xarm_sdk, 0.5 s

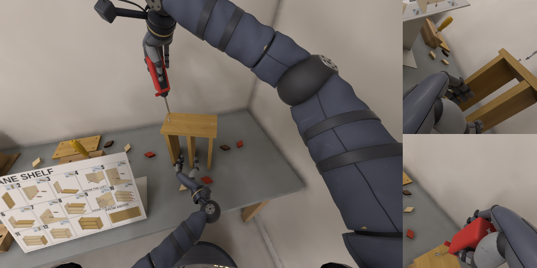R 574 136 464, 0 1 -100, 87 50 1, 35, tips 14 27 124, 26 75 125, 5 78 124, -13 69 121, -27 73 109. L 476 56 139, 100 -9 0, -9 -100 0, 41, tips 15 -18 124, 21 -75 126, 4 -75 125, -13 -76 122, -27 -78 110. Base. Head 0 47. Camera 130 0 669, 68 0 -73, 0 -100 0
right.set_servo_cartesian([574.1, 135.7, 464.3, 179.7, -0.6, 120.1])
right.set_gripper_position(311)
right.move_thumb(14.5, 26.6, 123.8)
right.move_index(25.9, 75.5, 125.4)
right.move_middle(5.0, 77.9, 124.4)
right.move_ring(-13.1, 69.3, 121.3)
right.move_little(-27.1, 72.5, 109.4)
left.set_servo_cartesian([476.1, 55.6, 139.4, -12.7, -89.9, -172.7])
left.set_gripper_position(367)
left.move_thumb(15.0, -18.4, 124.4)
left.move_index(20.8, -74.8, 125.6)
left.move_middle(4.1, -74.8, 125.2)
left.move_ring(-12.7, -75.8, 121.7)
left.move_little(-27.5, -77.9, 109.6)
base.move(0.0, 0.0, 0.0)
head.move(0.0, 47.0)

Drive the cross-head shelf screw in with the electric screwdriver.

right.set_servo_cartesian([573.4, 135.8, 465.5, 179.6, -0.5, 120.1])
right.set_gripper_position(174)
right.move_thumb(24.6, 78.1, 91.9)
right.move_index(20.3, 39.7, 111.4)
right.move_middle(3.8, 57.5, 118.1)
right.move_ring(-12.0, 69.9, 121.3)
right.move_little(-27.1, 72.7, 109.4)
left.set_servo_cartesian([535.3, 50.0, 139.1, -13.3, -89.9, -172.1])
left.set_gripper_position(371)
left.move_thumb(15.1, -18.3, 124.4)
left.move_index(20.7, -74.9, 125.7)
left.move_ring(-12.7, -75.6, 121.7)
left.move_little(-27.4, -77.8, 109.6)
base.move(-0.1, 0.0, 0.0)
